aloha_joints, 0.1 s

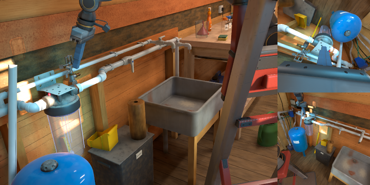R joints -77 35 80 -5 43 13, 228 750 1066, 14 35 -93, -92 40 1, 0. Torso joints 661. Camera -871 644 1372, 91 -13 -39, -16 -98 -6
[-1.340, 0.611, 1.403, -0.087, 0.747, 0.234, 0.00, 0.661]

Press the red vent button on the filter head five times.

[-1.371, 0.733, 1.227, -0.081, 0.781, 0.205, 0.00, 0.661]
